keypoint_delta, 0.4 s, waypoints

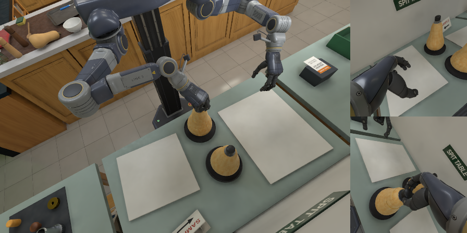R 18 623 394, 0 100 0, 88 0 -47, 24, tips 15 28 124, 24 67 125, 6 67 125, -10 41 57, -22 41 51. L 305 649 514, -34 93 -10, -29 0 96, 70, tips 15 -5 124, 24 -89 125, 6 -89 125, -10 -40 66, -21 -39 60. Base. Camera 866, -12 87 48, 99 14 0

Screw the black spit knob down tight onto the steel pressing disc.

R502499500530501506471501493t502515495i499493498m500490496r500502499l500500500 L500500500501500496499500505t500500500i500501500r500500500l500499500 B500500500
